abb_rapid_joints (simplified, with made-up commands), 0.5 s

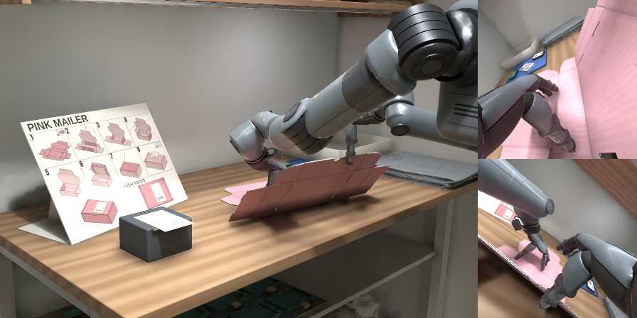R joints 28 25 -56 113 -7 -69 59, 544 44 978, 30 13 -94, 91 25 32, 96, tips 17 -11 122, 29 106 123, 6 107 125, -18 107 121. L joints 46 22 -30 49 76 -62 -50, 666 124 817, -10 -12 -99, -50 86 -5, 96, tips 16 13 122, 29 -106 123, 6 -107 125, -18 -107 121. Torso joints 715. Base. Camera -636 923 1292, 87 -44 -23, -45 -89 1
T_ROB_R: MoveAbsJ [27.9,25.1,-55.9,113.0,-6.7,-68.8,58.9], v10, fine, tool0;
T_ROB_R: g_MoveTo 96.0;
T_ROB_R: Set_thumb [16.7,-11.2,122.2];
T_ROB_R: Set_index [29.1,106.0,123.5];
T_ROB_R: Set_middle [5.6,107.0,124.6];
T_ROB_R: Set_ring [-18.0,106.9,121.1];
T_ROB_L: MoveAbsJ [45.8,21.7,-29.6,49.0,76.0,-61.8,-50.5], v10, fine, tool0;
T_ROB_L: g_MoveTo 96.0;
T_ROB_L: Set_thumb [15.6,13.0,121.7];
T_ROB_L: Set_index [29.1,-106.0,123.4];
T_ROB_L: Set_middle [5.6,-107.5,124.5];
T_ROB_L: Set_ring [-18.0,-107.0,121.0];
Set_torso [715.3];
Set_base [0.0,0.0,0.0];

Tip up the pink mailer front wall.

T_ROB_R: MoveAbsJ [30.1,24.4,-55.3,111.1,-3.8,-69.9,58.4], v30, fine, tool0;
T_ROB_R: Set_thumb [18.9,-6.9,123.5];
T_ROB_R: Set_index [29.1,105.9,123.5];
T_ROB_R: Set_ring [-18.0,106.8,121.1];
T_ROB_L: MoveAbsJ [45.5,21.2,-29.0,47.6,77.1,-61.2,-52.3], v20, fine, tool0;
T_ROB_L: g_MoveTo 88.3;
T_ROB_L: Set_thumb [18.5,7.0,123.7];
T_ROB_L: Set_index [29.1,-105.9,124.3];
T_ROB_L: Set_middle [5.6,-105.7,124.6];
Set_base [-0.2,0.0,0.0];
